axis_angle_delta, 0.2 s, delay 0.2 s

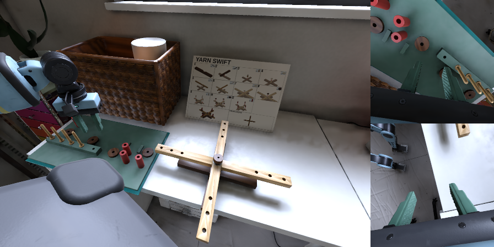R 533 -211 182, -13 33 -93, 93 37 0, 62. L 301 551 146, 0 -1 -100, -75 66 -1, 39. Base. Head 39 41. Camera 201 53 512, 58 48 -66, 64 -77 0

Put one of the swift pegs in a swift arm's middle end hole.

right position: 0.0 0.0 -0.1; rotation: -0.70 0.71 0.01 0.1
left position: -4.0 7.5 -0.9; rotation: 0.06 0.01 1.00 13.2
base: 0.0 0.0 0.0
